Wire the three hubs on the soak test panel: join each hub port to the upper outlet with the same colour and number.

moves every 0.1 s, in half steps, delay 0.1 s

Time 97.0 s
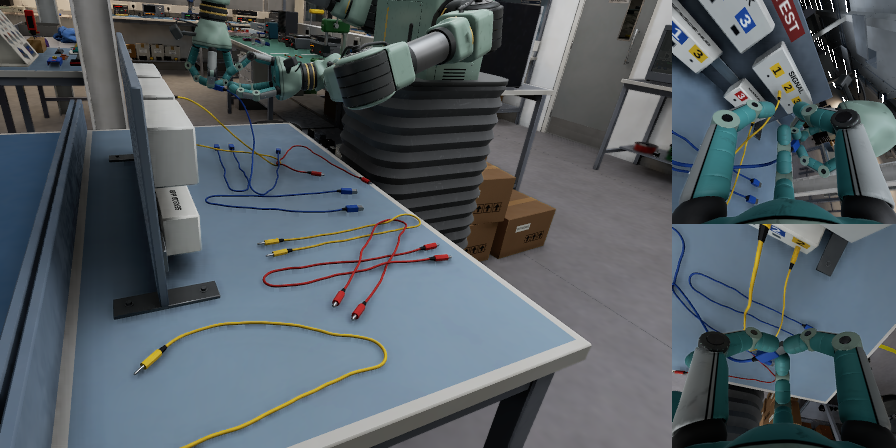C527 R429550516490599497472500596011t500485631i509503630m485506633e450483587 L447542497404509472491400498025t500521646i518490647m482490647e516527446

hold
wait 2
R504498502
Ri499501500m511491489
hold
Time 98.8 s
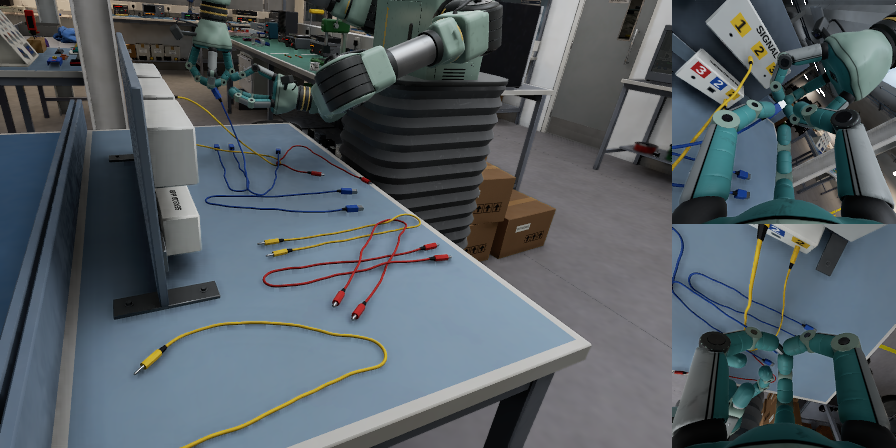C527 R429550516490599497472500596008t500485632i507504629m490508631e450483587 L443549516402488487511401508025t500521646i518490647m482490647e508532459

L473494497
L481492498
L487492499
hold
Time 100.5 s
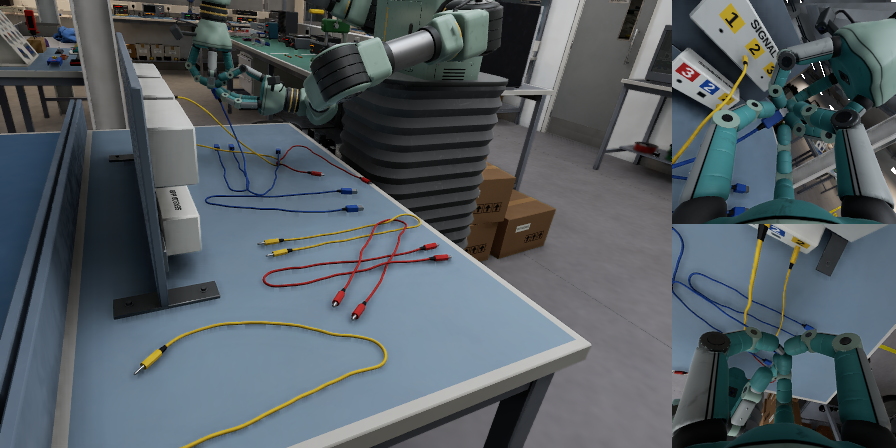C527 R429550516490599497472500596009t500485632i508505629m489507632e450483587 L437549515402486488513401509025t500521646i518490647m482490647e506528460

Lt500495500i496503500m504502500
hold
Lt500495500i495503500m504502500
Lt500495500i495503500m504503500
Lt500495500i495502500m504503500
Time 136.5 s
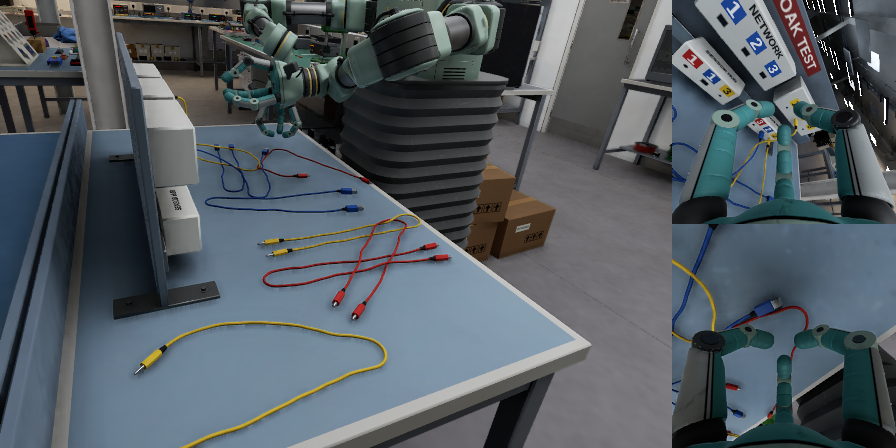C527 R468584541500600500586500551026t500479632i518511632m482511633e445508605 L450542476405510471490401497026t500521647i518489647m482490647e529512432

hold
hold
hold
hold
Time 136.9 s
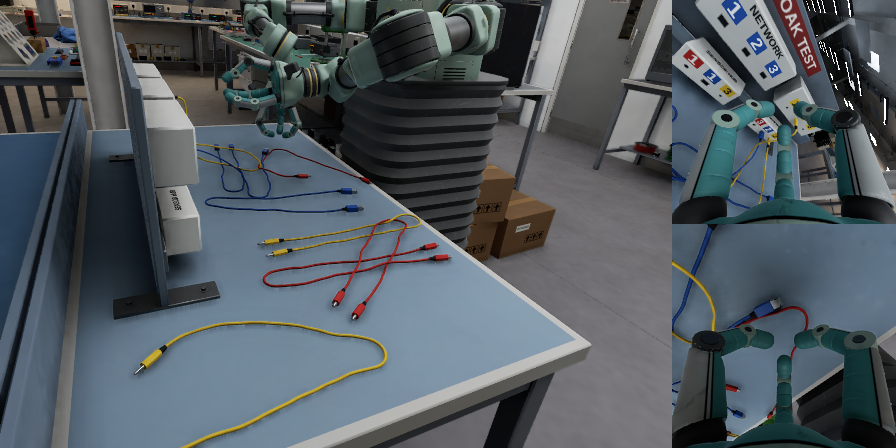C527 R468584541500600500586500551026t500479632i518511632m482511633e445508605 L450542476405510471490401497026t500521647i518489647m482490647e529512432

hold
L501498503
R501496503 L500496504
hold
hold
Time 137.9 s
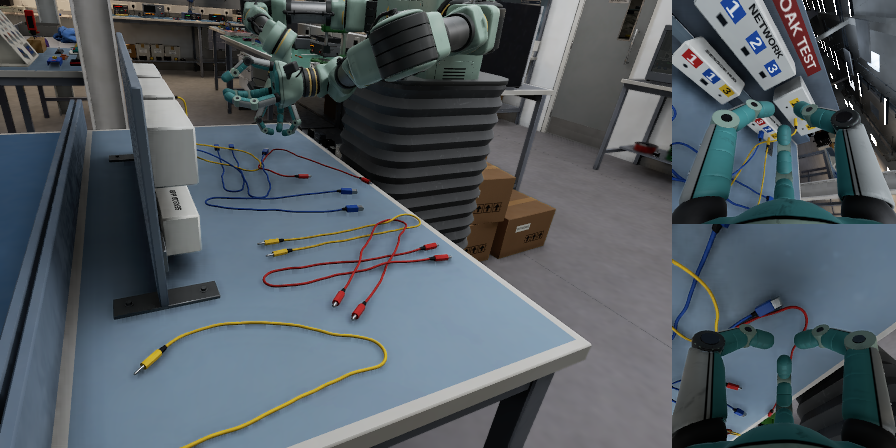C527 R468581541500600500586500550026t500479632i518511632m482511633e445507605 L449542476405510471490401497026t500521647i518489647m482490647e529512432

R469406476500584500500
R470430474500590500500
R476494479500566500500
R485558485500536500500
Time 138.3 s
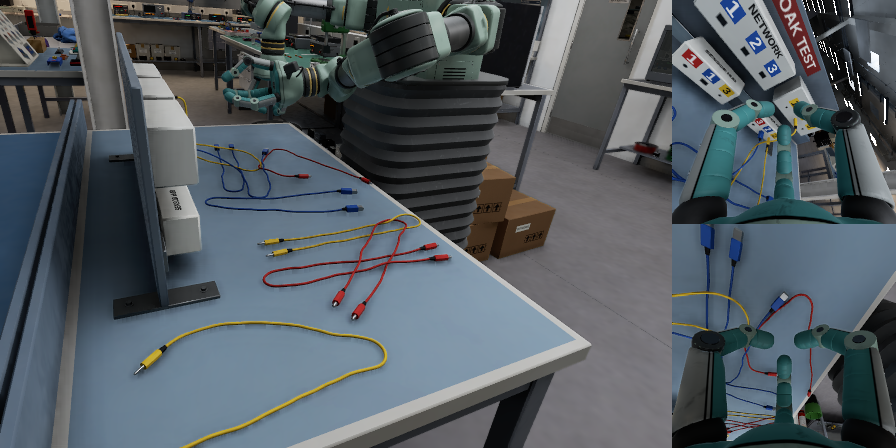C527 R463566537500600500599500511026t500479632i518511632m482511633e445500604 L450542476405510471490401497026t500521647i518489647m482490647e529512432

R493592495
R498588499
R501562503
R504540502
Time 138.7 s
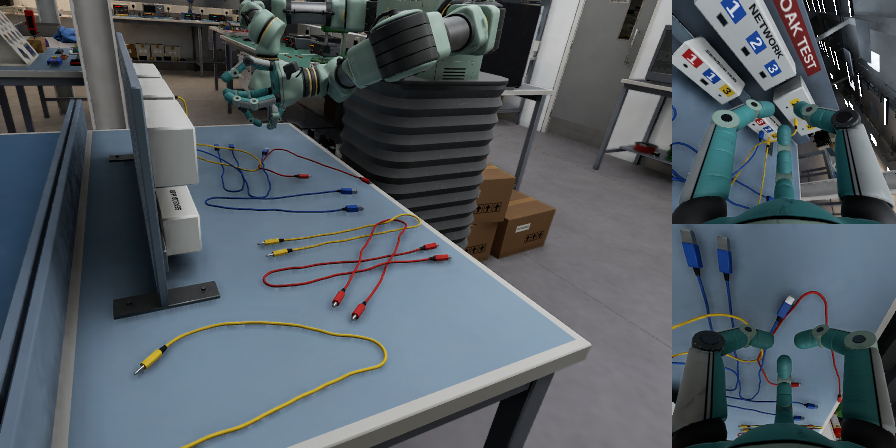C527 R461578535500600500600500495026t500479632i518511632m482511633e445509603 L449543476405511471490401497026t500521647i518489647m482490647e529512432

R504518502
hold
hold
hold
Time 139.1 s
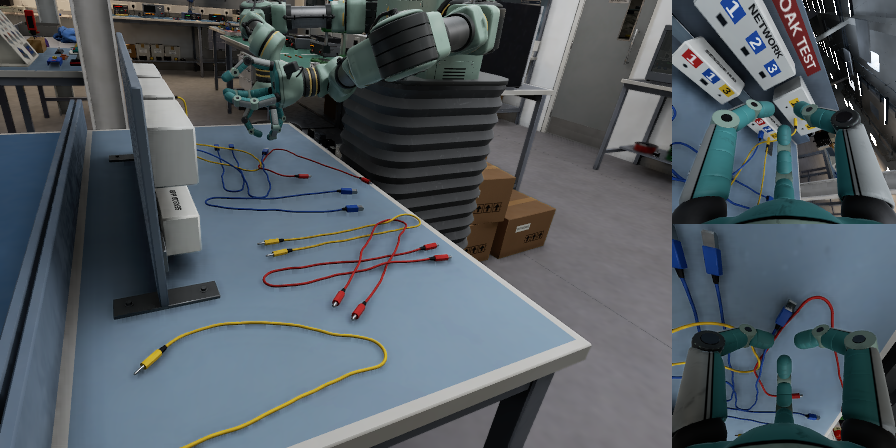C527 R461584535500600500600500495026t500479632i518511632m482511633e446513602 L450542476405510471490401497026t500521647i518489647m482490647e529512432

hold
R501502509
R498506521
R493516541
R490522559
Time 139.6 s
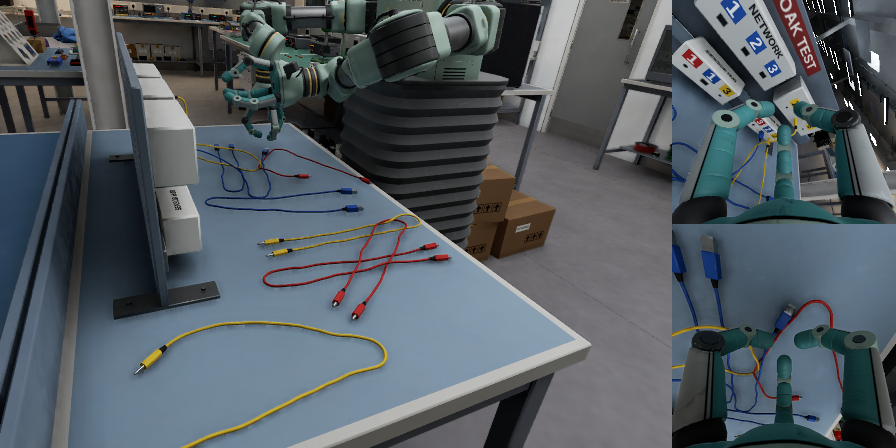C527 R461585537500600500600500495026t500479632i518511632m482511633e446513604 L450542476405510471490401497026t500521647i518489647m482490647e529512432

R488530573
R490534574
R493534558
R497532533
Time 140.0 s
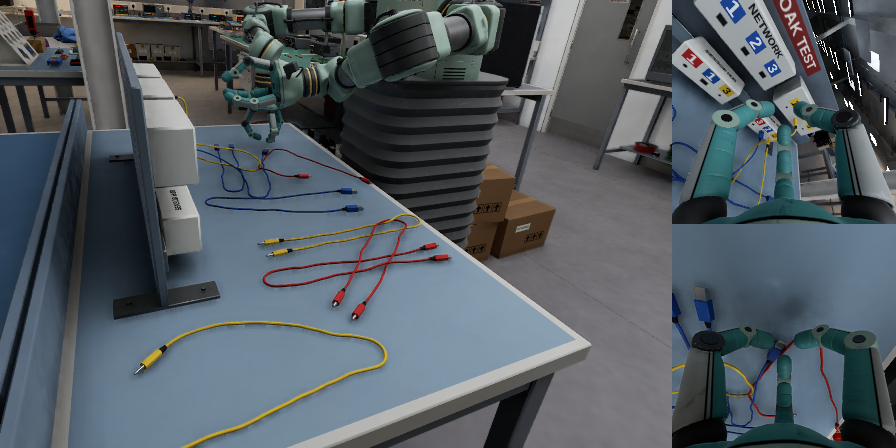C527 R458590549500600500600500495026t500479632i518511632m482511633e446515615 L449542476405510471490401497026t500521647i518489647m482490647e529512432

R499526513
R501520503
R500512500
R502508501
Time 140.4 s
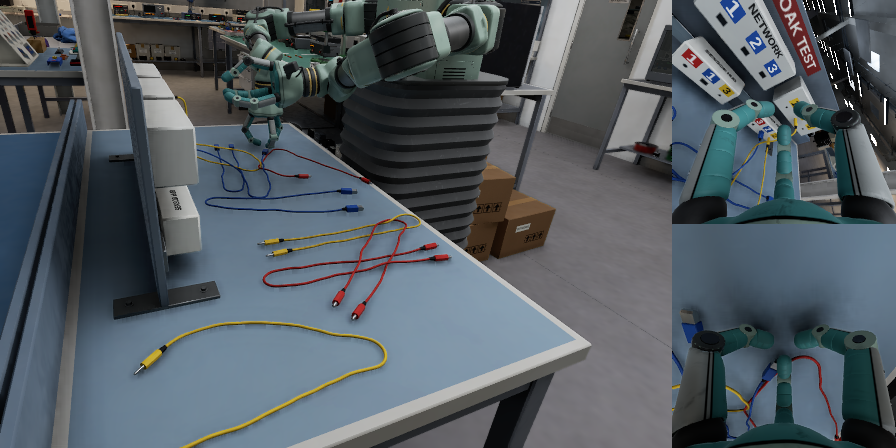C527 R458595551500600500600500495026t500479632i518511632m482511633e447519619 L449542476405510471490401497026t500521647i518489647m482490647e529512432

R509502499
R518500499
R529498497
R539498495
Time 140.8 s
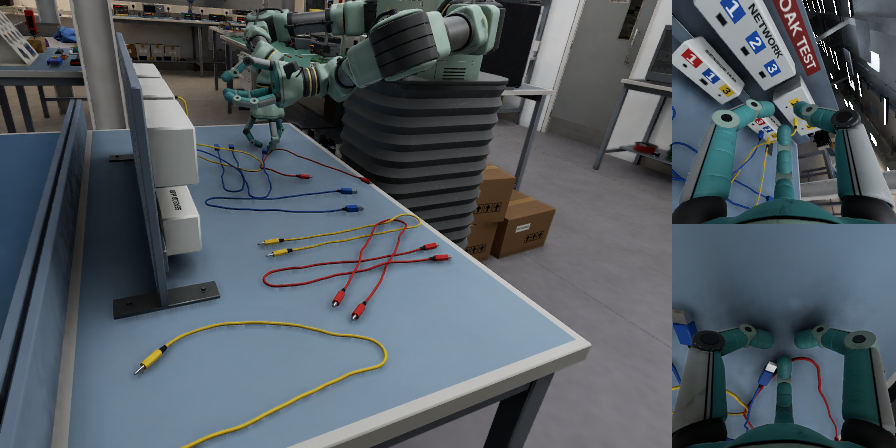C527 R459596551500600500600500495026t500479632i518511632m482511633e447520618 L449542476405510471490401497026t500521647i518489647m482490647e529512432

R545496496
R544492495
R531474494
R514456488
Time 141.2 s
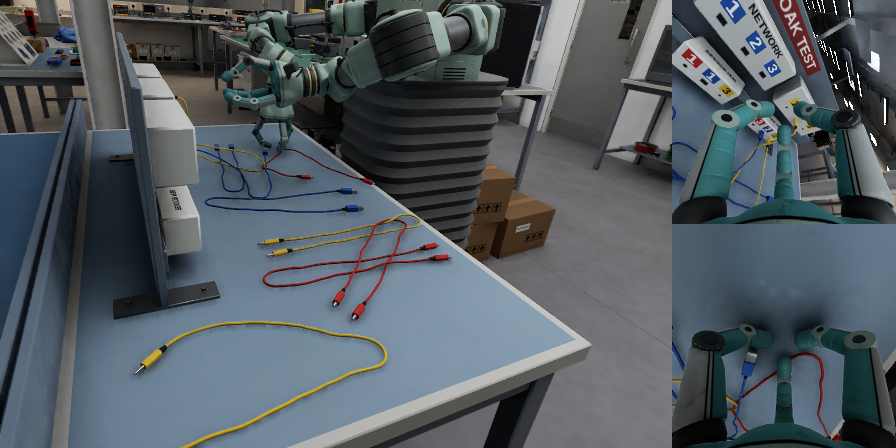C527 R466596550500600500600500495026t500479632i518511632m482511633e447521616 L449542476405510471490401497026t500521647i518489647m482490647e529512432

R493446466
R479450443
R471460431
R471468435
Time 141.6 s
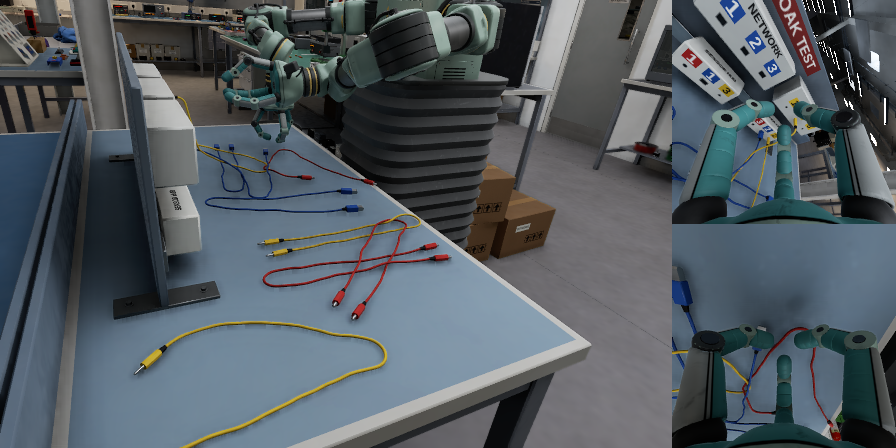C527 R465588544500600500600500495026t500479632i518511632m482511633e446516611 L450542476405510471490401497026t500521647i518489647m482490647e529512432

R479478452
R487484470
R495490487
hold
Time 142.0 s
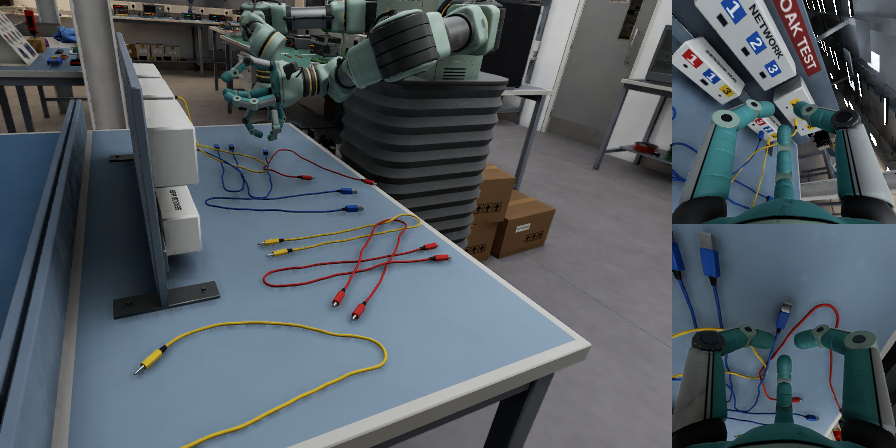C527 R461584535500600500600500495026t500479632i518511632m482511633e446514603 L449542476405510471490401497026t500521647i518489647m482490647e529512432

hold
R502498501
L502498501
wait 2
R501506507500502500500
R503516514
R501534529500506500500
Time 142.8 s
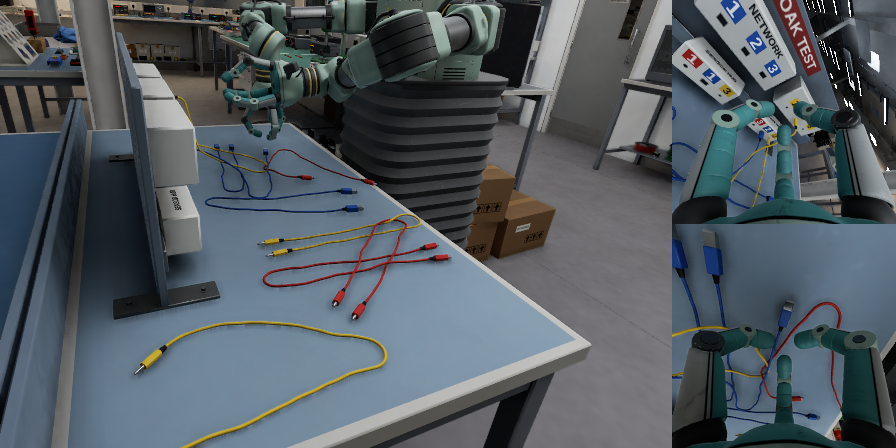C527 R461584535500600500600500495026t500479632i518511632m482511633e446513603 L449542476405510471490401497026t500521647i518489647m482490647e529512432

R500546535500506500500
R499546532500506500500
R500538520
R501528509
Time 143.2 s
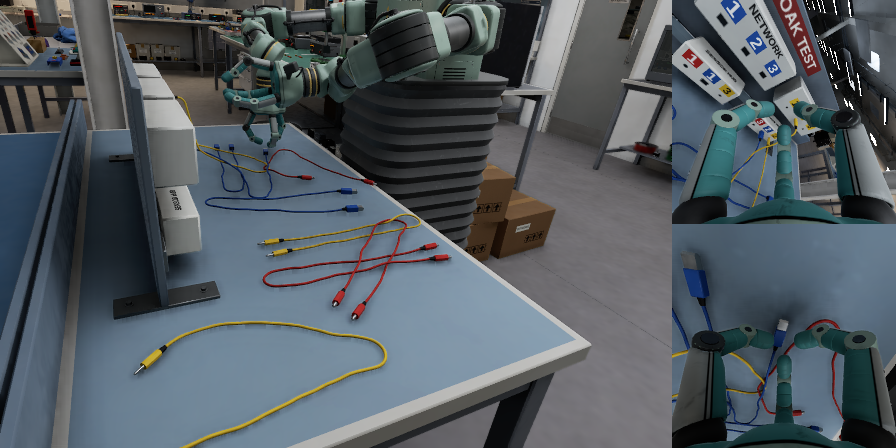C527 R461591540500600500600500492026t500479632i518511632m482511633e446518607 L450542476405510471490401497026t500521647i518489647m482490647e529512432

R503520503
R502514501
R501512503
Rm497502504
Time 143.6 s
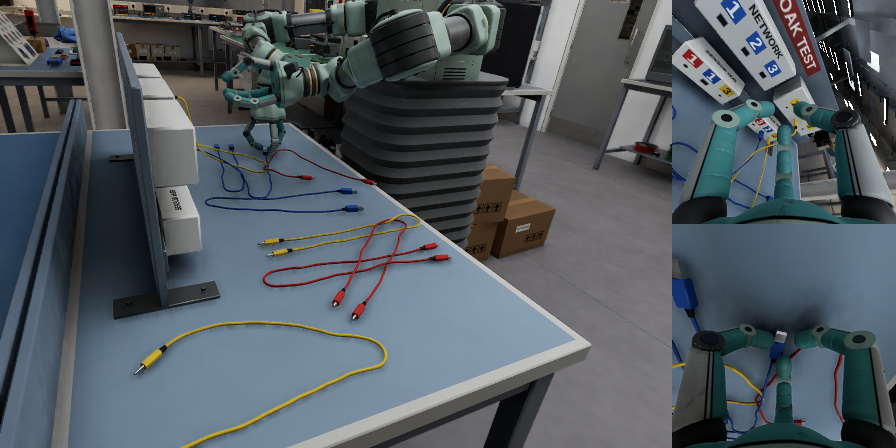C527 R461595541500600500600500491024t500479632i518511632m484509630e447521608 L450542476405510471490401497026t500521647i518489647m482490647e529512432

Rm496502505
Rm495503506
Rm494503507
hold
Rm493503508
R502504505502496501500m493504508
R500500504502492501500m492504509
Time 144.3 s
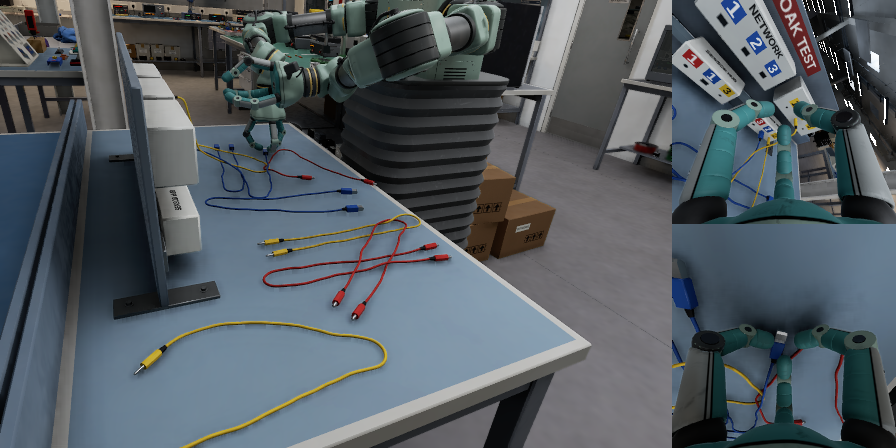C527 R460595540500600499600500491024t500479632i518511632m484509629e447521608 L450542476405510471490401497026t500521647i518489647m482490647e529512432

R488498502503480499500m492504509
R477500499503472499500m492505508
R467502497502466501500m491504507
R465506496502466501500
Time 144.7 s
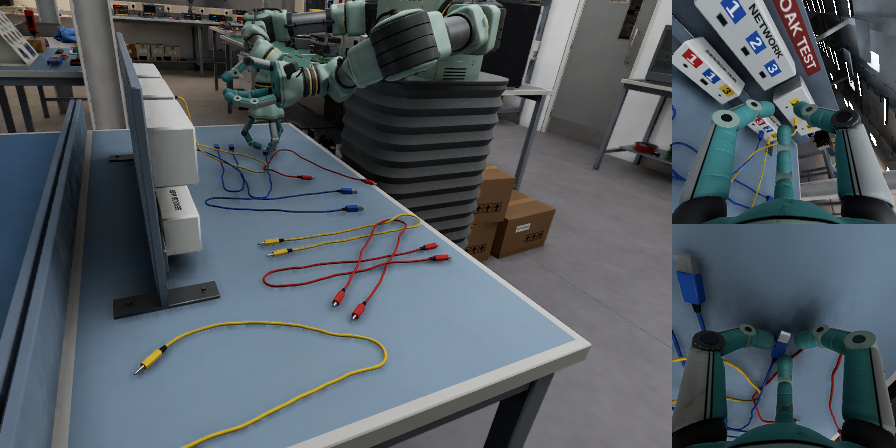C527 R459594541500600499600500501025t500479632i518511632m483512633e446519608 L450542476405510471490401497026t500521647i518489647m482490647e529512432

R469512495502476501500
R477516497m492500505
R487518501m492499505
Rm492498506
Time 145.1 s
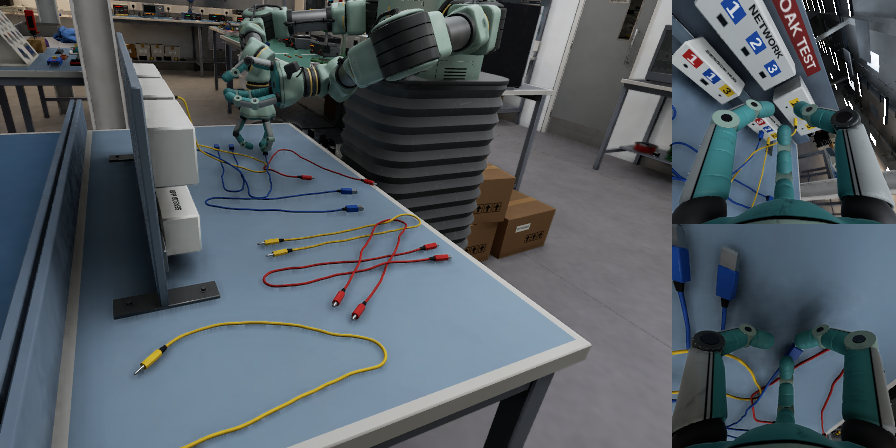C527 R454594539500600499599500517027t500479632i518511632m482514633e446517607 L450542476405510471490401497026t500521647i518489647m482490647e529512432

R498516506m491499506
hold
Rm499500501
Rm500500501
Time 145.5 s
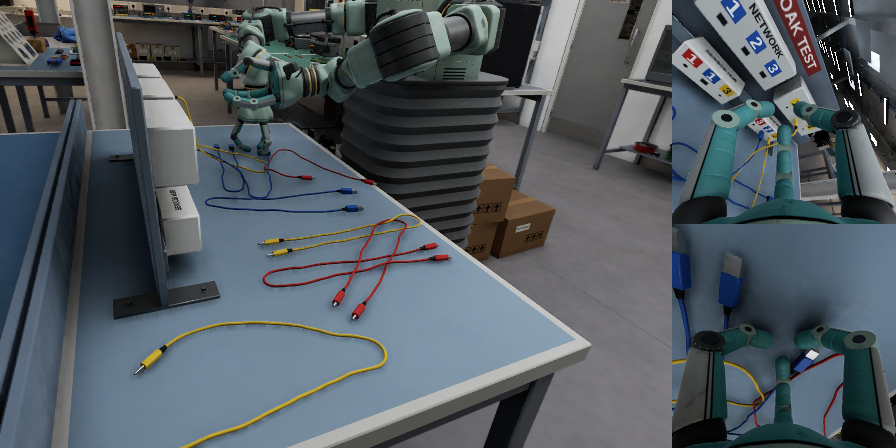C527 R452596540501600500599499517028t500479632i518511632m478511635e446518607 L449543476405510471490401497026t500521647i518489647m482490647e529512432

Rm501500500
Rm502500499
hold
Rm502500499
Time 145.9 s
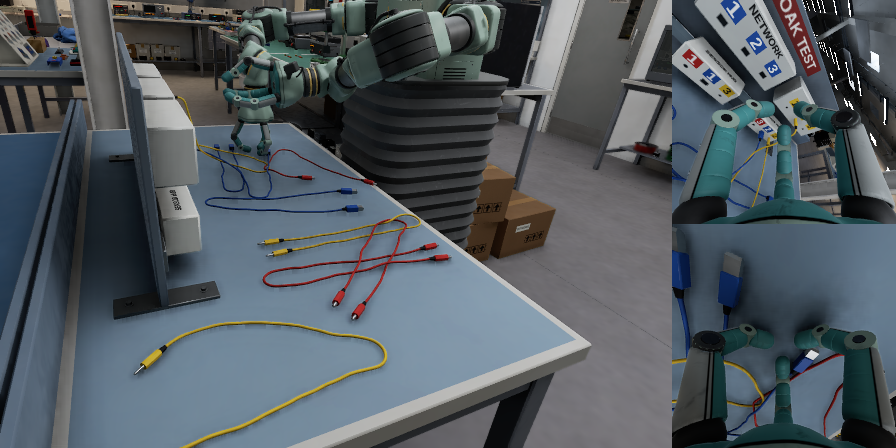C527 R453596539500600500599500517027t500479632i518511632m479510634e446518607 L450542476405510471490401497026t500521647i518489647m482490647e529512432

R502498501
R502496501m502500499
R502490501
R504482502500504500500
R510470507500510500500e497482501
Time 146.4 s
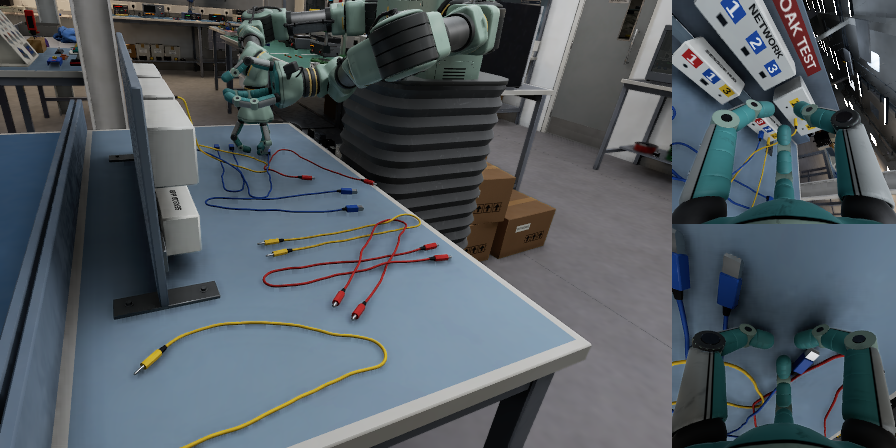C527 R452596540500600500599500517026t500479632i518511632m481510633e446518607 L449542476405510471490401497026t500521647i518489647m482490647e529512432

R522464514500518500500e497480512
R542472524500522500500e499490517
R554488532500522500500e501504522
R546508524500516500500
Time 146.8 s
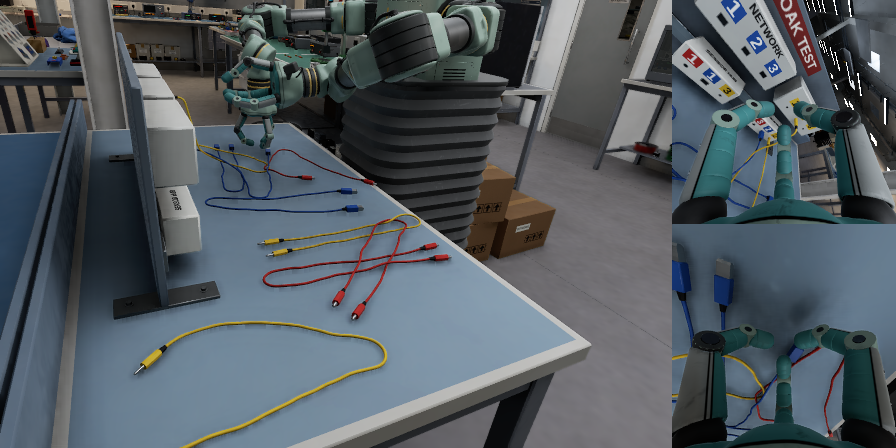C527 R455591542500600500600500508026t500479632i518511632m482510633e446515609 L449543476405511471490401497026t500521647i518489647m482490647e529513432

R528520516
R511524505
R506522502
R502514501
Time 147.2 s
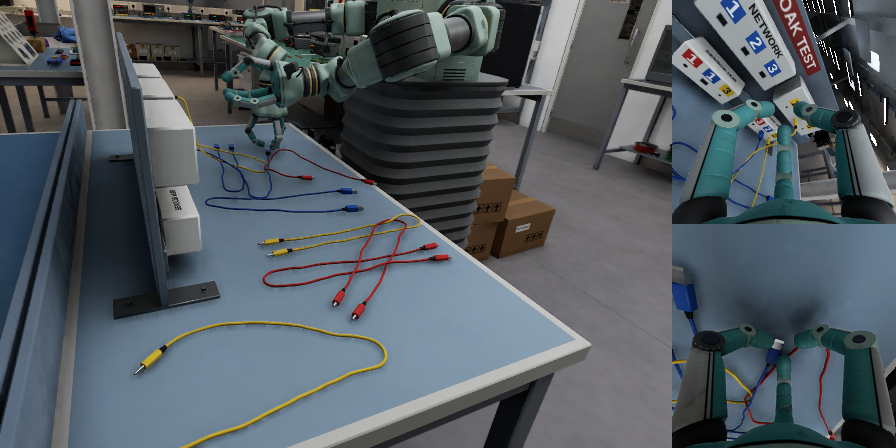C527 R461594545500600500600500501026t500479632i518511632m482510633e446518611 L450542476405510471490401497026t500521647i518489647m482490647e529512432

R502508501
R496502500
R490500498
R476498496
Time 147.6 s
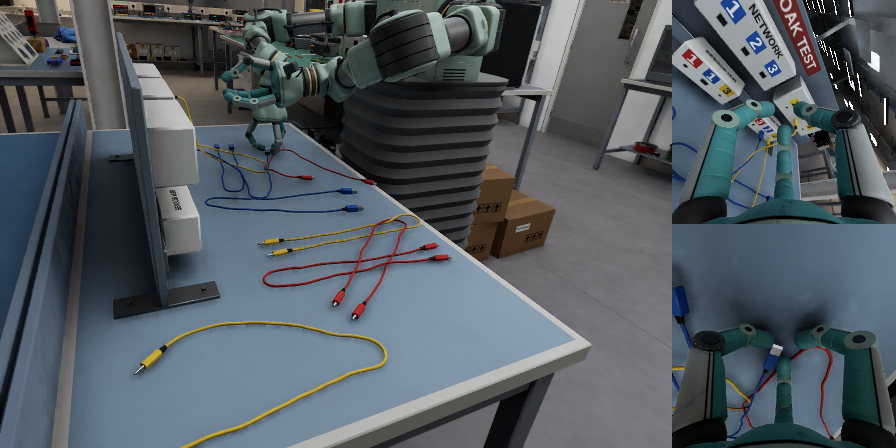C527 R461596545500600500600500501026t500479632i518511632m482511633e446520611 L449542476405510471490401497026t500521647i518489647m482490647e529512432

R468496493
R468486493
R476474494500498500500
R491458485499482502500
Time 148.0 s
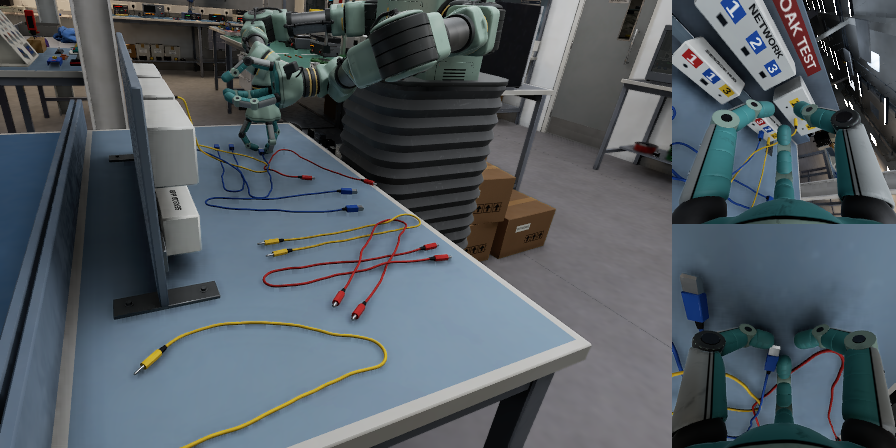C527 R456596544500600500600500501026t500479632i518511632m482511633e446519611 L449542476405510471490401497026t500521647i518489647m482490647e529512432

R508446475500464500500
R520446463500446500500
R521454461500442500500
R519468467500452500500
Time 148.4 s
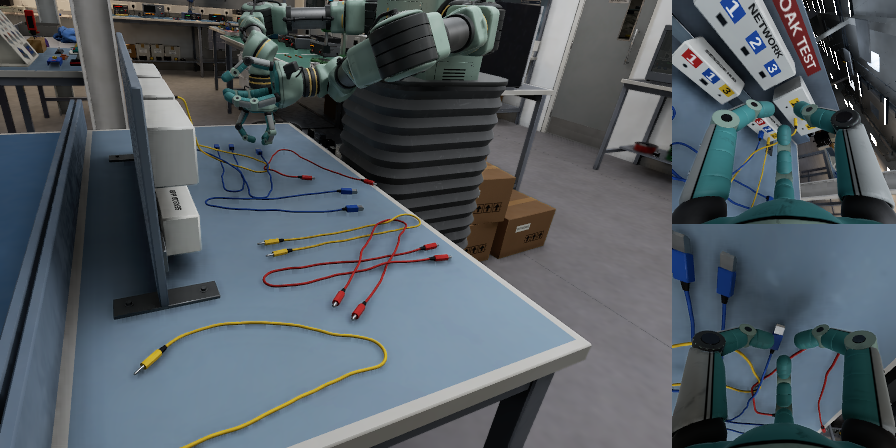C527 R456588540500600500598500518026t500479632i518511632m482511633e445513607 L449542476405510471490401497026t500521647i518489647m482490647e529512432

R511480479500468500500
R507488490500484500500
hold
hold
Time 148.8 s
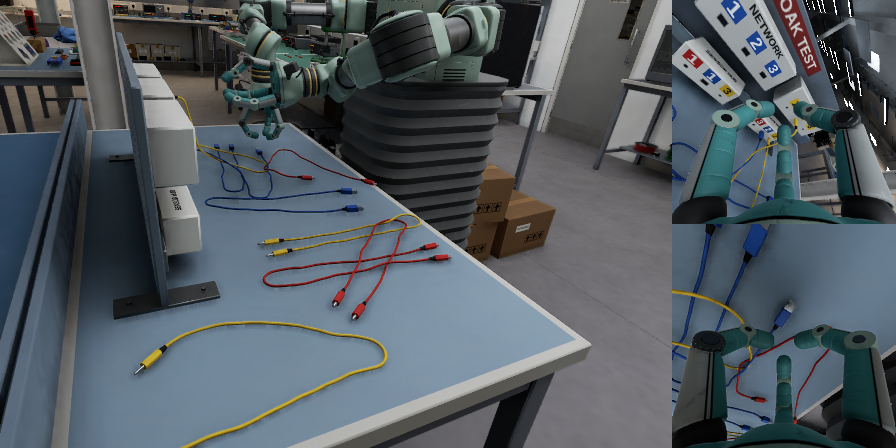C527 R458584535500600500591500541026t500479632i518511632m482511633e445509602 L450543476405510471490401497026t500521647i518489647m482490647e529512432

hold
hold
R499506506500502500500
R494516513500504500500
R488534523500506500500
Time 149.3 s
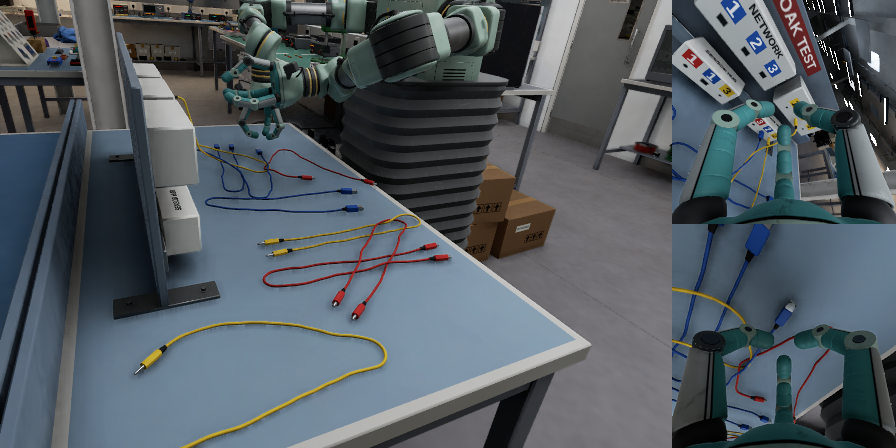C527 R458584535500600500591500541026t500479632i518511632m482511633e445509602 L450542476405510471490401497026t500521647i518489647m482490647e529512432

R484546528500508500500
R487548525500508500500
R491538516
R497528507
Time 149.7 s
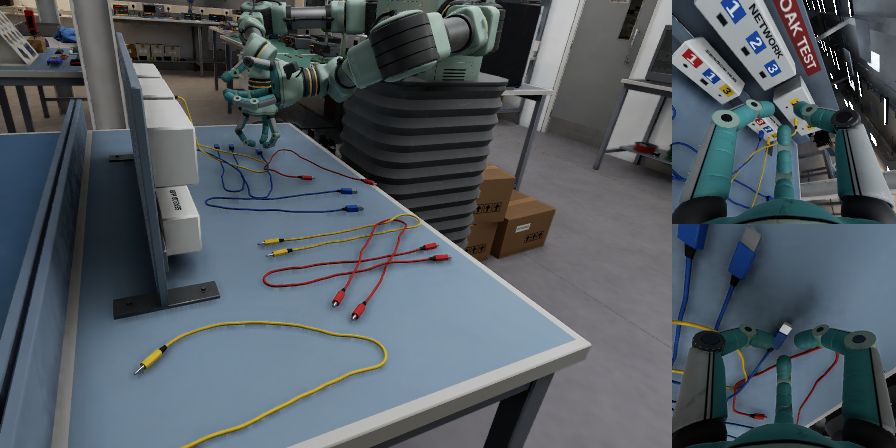C527 R455592539500600500593500537026t500479632i518511632m482511633e445513606 L449542476405510471490401497026t500521647i518489647m482490647e529512432

R501520503
R502512501
R502506501
hold
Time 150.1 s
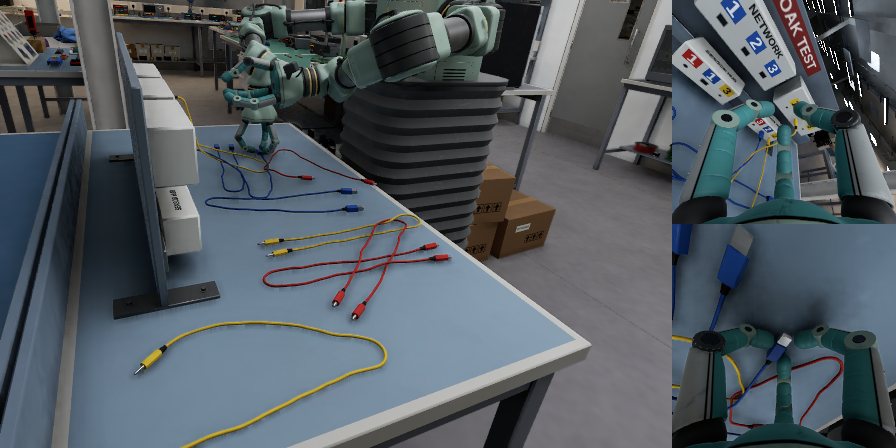C527 R455596540500600500593500536026t500479632i518511632m482511633e446516606 L450542476405510471490401497026t500521647i518489647m482490647e529512432

R502500501
hold
hold
R502498501t500504500i496497500m504497500
hold
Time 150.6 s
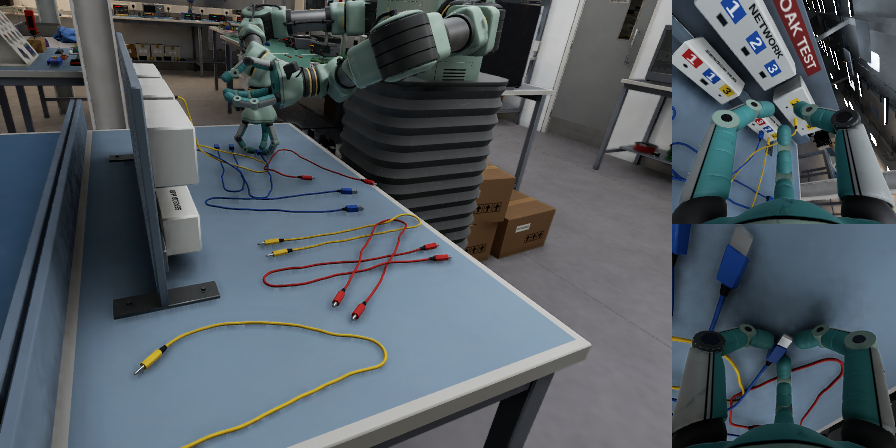C527 R455596540500600500593500536026t500479632i518511632m482510633e446517606 L449542476405510471490401497026t500521647i518489647m482490647e529512432

Rt500504500i496497500m505497500
Rt500499500i499500500m501500500
Rt500502498i496498497m504498497
R502500501t500506496i493495494m508495494
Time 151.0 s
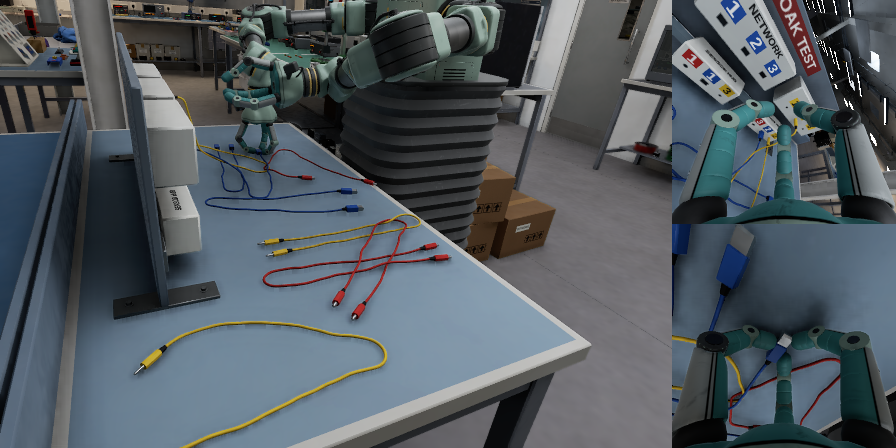C527 R455596540500600500593500537019t500482633i515509633m485509633e446517606 L450542476405510471490401497026t500521647i518489647m482490647e529512432

Rt500508495i491494493m510494492
Ri494495496m508494494
Rt500508496m506493496
Rt500509496i498495499m503493498
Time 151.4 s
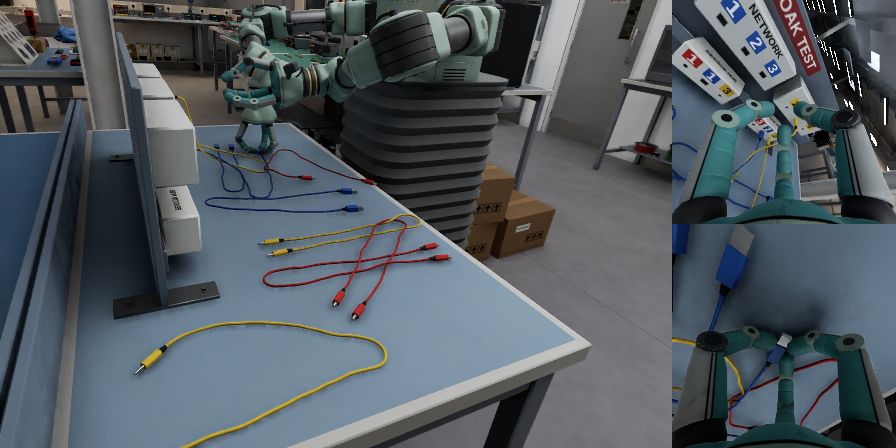C527 R455597539500600500593500536011t500483632i509507629m491508630e446517606 L449542476405510471490401497026t500521647i518489647m482490647e529512432

Rt500509495m502492497
Ri498494498
hold
R502498501
R502494501i499494498m501491496
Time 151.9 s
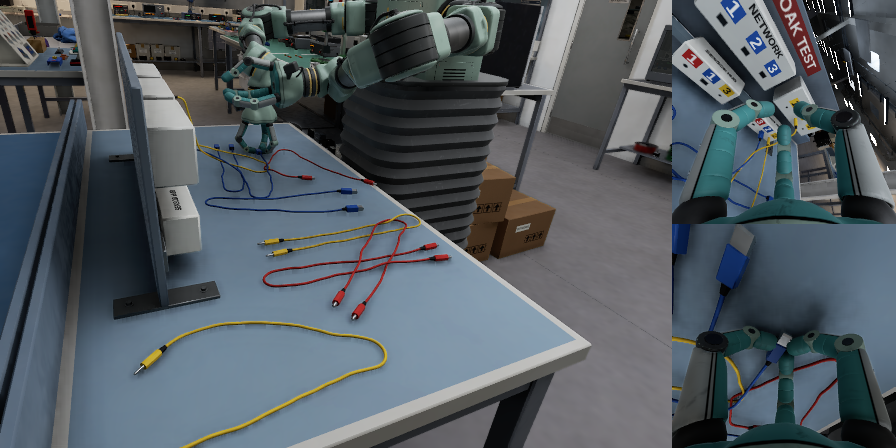C527 R455597539500600500593500537011t500483632i508507630m491508630e446517606 L450542476405510471490401497026t500521647i518489647m482490647e529512432

R502484501
R502462501
R501436503i500493499m501491497
R501404503
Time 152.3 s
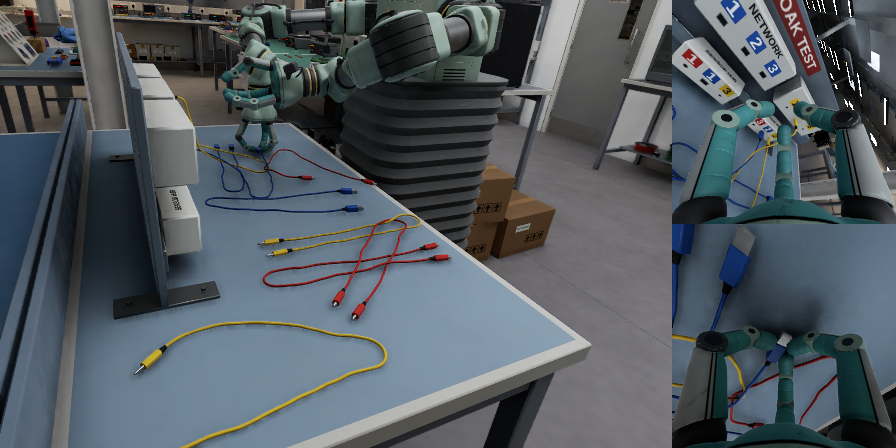C527 R455595539500600500593500536011t500483632i508507630m491508630e446515606 L449543476405510471490401497026t500521647i518489647m482490647e529512432

R500382500500498500500
R491372490500492500500t500509494i501493498m500490497
R480378481499480502500
R467402471499452502500
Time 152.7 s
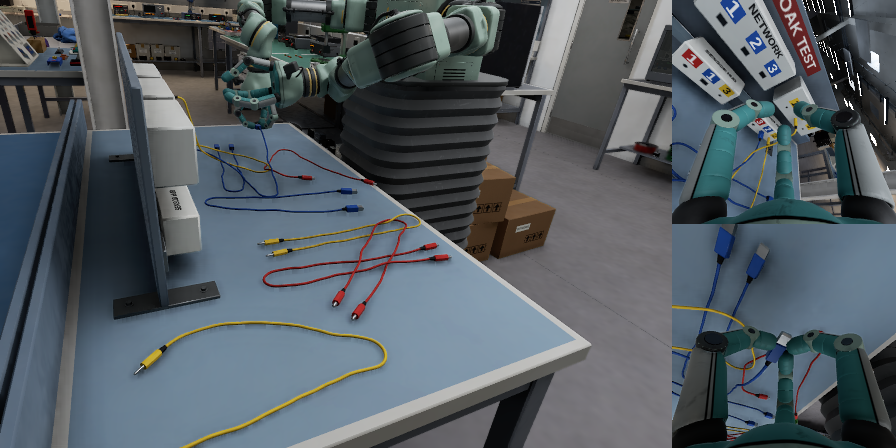C527 R454576539500600500593500538011t500482632i509507631m491508631e445504608 L450542476405510471490401497026t500521647i518489647m482490647e529512432

R461426464500426504500
R453446458501406507500
R447454451501400509500 L502498505
R442458447503398508500 L502498516
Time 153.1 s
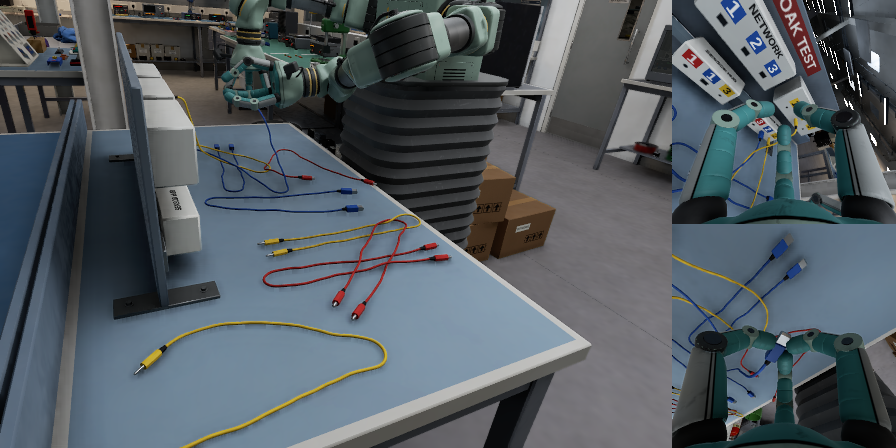C527 R448562533498600499572502569011t500482633i509506631m490507631e446492603 L449542476405510471490401497026t500521647i518489647m482490647e529512432

R440462446503398508500 L500496535
R443464449503402508500t500510493i501493499 L496496564499502502500e455526539
R448466454503408508500 L493496586e439536556
R456470461503422508500 L493496593e438542563
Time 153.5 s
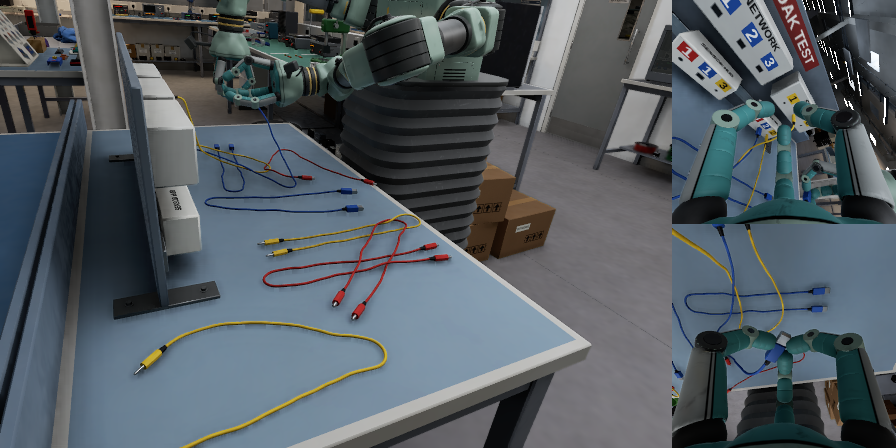C527 R437555523494600499519503598012t500482633i509506631m490507631e448485594 L449542481405510471490401497026t500521647i518489647m482490647e526515435

R465476470503438508500 L494496580e449542558
R476482479502456505500 L497496558e463526545
R487488486501472503500 L499498537499500502500
R494492493501486503500 L502496520
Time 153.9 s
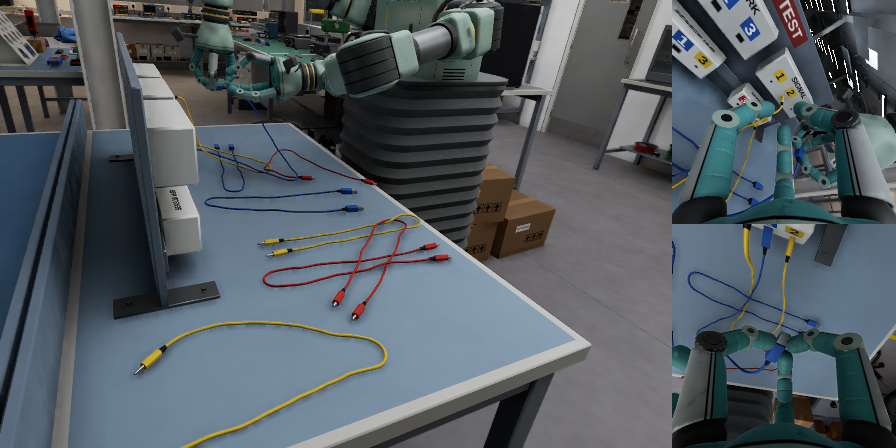C527 R430551517491600497478501598012t500482633i510506631m490507631e450482587 L447542495405510472491400497026t500521647i518489647m482490647e516523445

hold
hold
hold
hold
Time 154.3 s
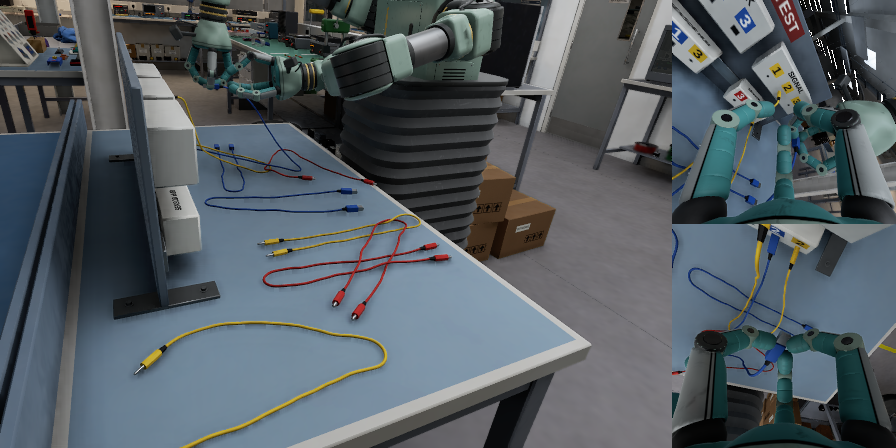C527 R429550516490599497472500596012t500482633i510506631m490507631e451482586 L447542497404509472491400497026t500521647i518489647m482490647e515524447

Rt500511492i500494498m500492497
hold
R506498502
hold
hold
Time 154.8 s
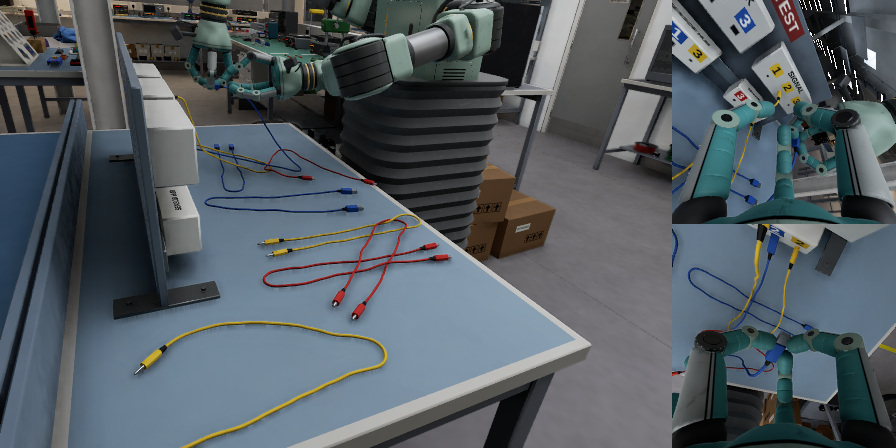C527 R429550516490599497472500596012t500482632i510506631m490507631e451482586 L447542497404509472491400497026t500521647i518489647m482490647e515524447

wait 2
L501498509
L498496519499500497500
L496496540498500495500
L493494558499502493500
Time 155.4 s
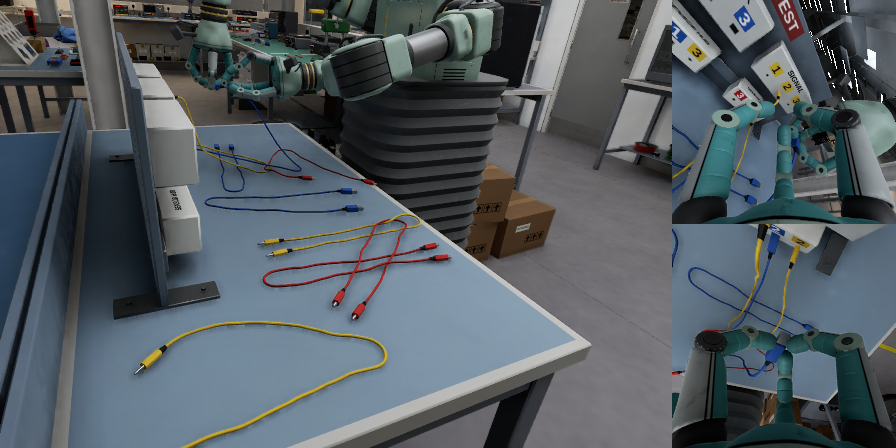C527 R429550516490599497472500596012t500482632i510506631m490507631e451482586 L447542498404509472491400497026t500521647i518489647m482490647e514524447

L491496572499502491500
L489496576499502491500
L488502573498502490500e462512564
L483510565498502490500
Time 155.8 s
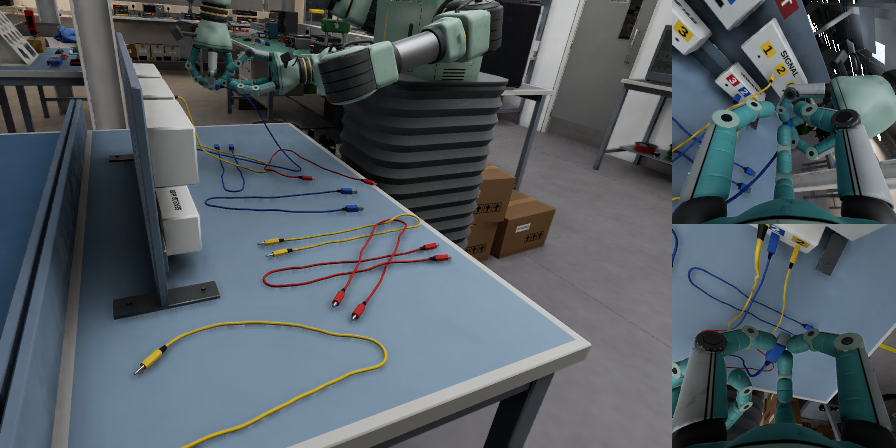C527 R429550516490599497472500596012t500482632i510506631m490507631e451482586 L445542509405514473486401498026t500521647i518489647m482490647e508529457

L477522543497502492500
R502496501 L472528519499502493500
L472524499
L473512493
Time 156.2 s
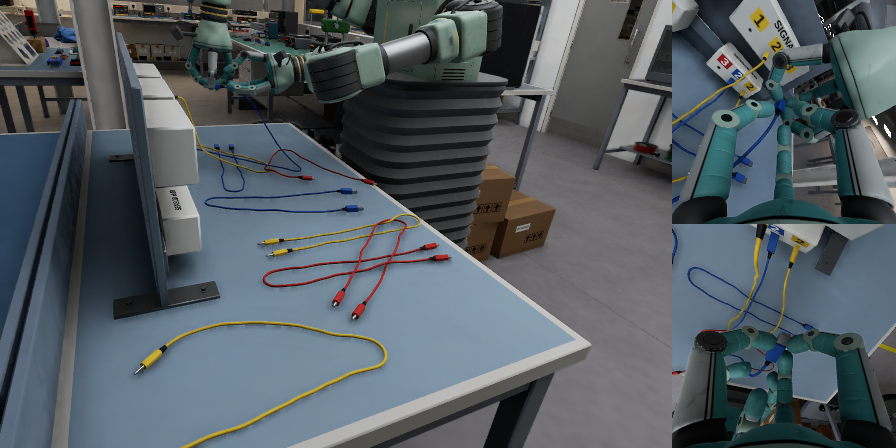C527 R429550516490599497472500596012t500482632i510506631m490507631e451482586 L441546518405519473481402500026t500521647i518489647m482490646e503529465

L477504492
L481500494
L488498497
L494498498
